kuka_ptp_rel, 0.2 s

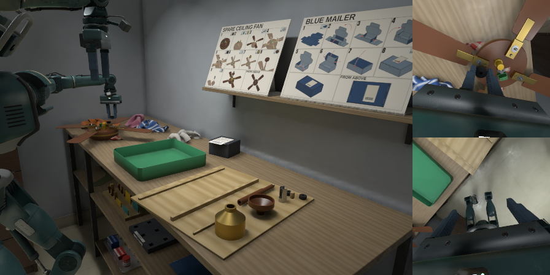R joints 150 20 -120 83 -36 96 -129, 405 -99 423, 0 0 -100, 0 -100 0, 110. L joints 81 103 -80 66 92 -91 48, 234 730 141, 0 0 -100, -100 10 0, 24. Torso joints 356. Base. Camera 638 -992 477, 8 96 -26, 100 -8 1

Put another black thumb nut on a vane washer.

R: PTP_REL {A1 0.02, A2 0.00, A3 0.01, A4 -0.12, A5 0.02, A6 0.10, A7 -0.05}
L: PTP_REL {A1 0.05, A2 3.79, A3 -0.52, A4 -0.98, A5 0.92, A6 -0.17, A7 17.61}
L: GRIP(0.0)
